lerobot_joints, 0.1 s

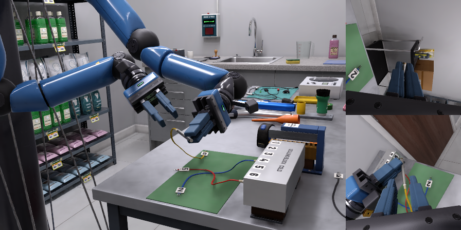R joints -44 -1 107 -58 -82 -79, 502 -72 167, 77 -42 -47, -63 -61 -48, 26. L joints -12 37 40 73 -83 155, 584 -111 140, -15 -94 -32, -28 -27 92, 7. Torso joints 801. Base. Camera 855 -806 382, -40 88 -25, 91 41 -4
{"right_j1.pos": -43.6, "right_j2.pos": -1.3, "right_j3.pos": 107.2, "right_j4.pos": -57.6, "right_j5.pos": -82.5, "right_j6.pos": -79.5, "right_grip.pos": 28, "left_j1.pos": -12.4, "left_j2.pos": 37.2, "left_j3.pos": 39.9, "left_j4.pos": 72.6, "left_j5.pos": -82.8, "left_j6.pos": 154.8, "left_grip.pos": 7, "t1.pos": 801.1, "forward.pos": 0.0, "left.pos": 0.0, "turn_left.pos": 0.0}

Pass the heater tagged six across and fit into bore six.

{"right_j1.pos": -43.3, "right_j2.pos": -1.1, "right_j3.pos": 106.3, "right_j4.pos": -57.6, "right_j5.pos": -81.9, "right_j6.pos": -79.0, "right_grip.pos": 28, "left_j1.pos": -12.4, "left_j2.pos": 37.2, "left_j3.pos": 39.9, "left_j4.pos": 72.6, "left_j5.pos": -82.8, "left_j6.pos": 154.9, "left_grip.pos": 0, "t1.pos": 801.0, "forward.pos": 0.0, "left.pos": 0.0, "turn_left.pos": 0.0}
